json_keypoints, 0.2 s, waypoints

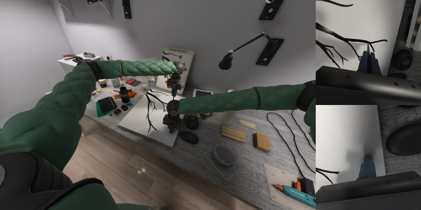R 576 103 789, 0 0 -100, -6 -100 0, 0. L 831 162 895, 0 1 -100, -25 -97 -1, 7. Base. Head 21 41. Camera 143 32 1395, 70 27 -66, 35 -93 0
{"right": {"points": [575.9, 102.1, 909.1, 576.6, 112.5, 789.2, 575.4, 92.5, 789.1]}, "left": {"points": [830.7, 161.5, 1014.6, 827.2, 149.3, 894.5, 834.0, 175.4, 894.7]}, "base": [0.0, 0.0, 0.000], "head": [0.363, 0.710]}

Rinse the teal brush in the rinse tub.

{"right": {"points": [575.7, 102.5, 906.0, 576.4, 112.9, 786.0, 575.2, 92.5, 786.0]}, "left": {"points": [831.2, 162.2, 1013.9, 828.4, 153.0, 893.9, 833.4, 172.4, 893.9]}}
